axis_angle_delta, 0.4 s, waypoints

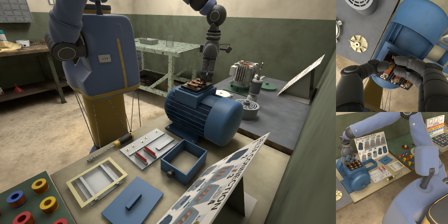R 696 223 269, 0 0 -100, 54 -84 0, 9, tips 0 -17 158, 15 15 160, -15 15 160. Camera 1155 -418 534, -65 57 -51, 65 76 2

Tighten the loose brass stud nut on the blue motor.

position: -0.2 0.2 -0.2; rotation: 0.00 0.00 1.00 16.6; gripper: 0.0; thumb: 0.0 0.5 0.0; index: 0.0 -0.4 0.0; middle: 0.0 -0.5 0.0
